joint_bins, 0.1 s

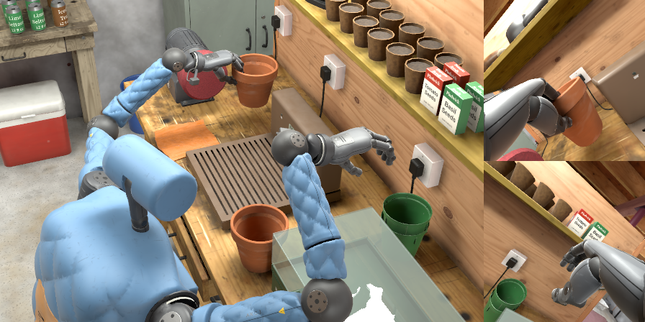R joints 140 39 -71 102 -122 99 -118, 586 -208 387, 57 -8 -82, 80 -15 58, 46, tips 17 15 123, 26 78 125, 6 79 125, -15 79 121. L joints 82 72 -30 90 74 -57 6, 659 505 208, 56 -4 -83, -83 7 -56, 3, tips 16 -36 123, 24 -55 124, 6 -56 124, -14 -68 121. Torso joints 190. Camera -194 -1037 1237, 39 69 -61, 87 -49 0

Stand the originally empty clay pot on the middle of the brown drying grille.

128 128 128 128 128 128 128 124 128 128 128 128 128 128 128 128 128 128 128 128 120 141 133 141 143 132 128 0 128 128 128 128 128 128 128 128 128 128 128 128 128
